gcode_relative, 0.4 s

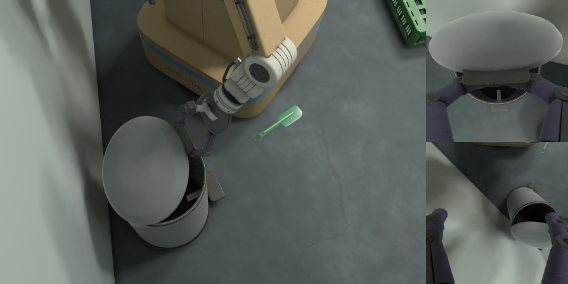R 409 -16 687, 0 0 -100, 0 100 0, 126, tips 0 -74 146, 0 74 147. L 560 232 482, 58 -34 -74, -50 -87 0, 22, tips 0 20 130, 0 -19 131. Camera 835 512 1418, -31 -22 -92, -58 82 0

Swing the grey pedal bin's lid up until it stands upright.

T2 G91 G1 X51.2 Y-28.7 Z60.0 A-3.3 B-5.3 C-2.4 S21.3
T2 M100 (index) 0.0 1.1 0.7
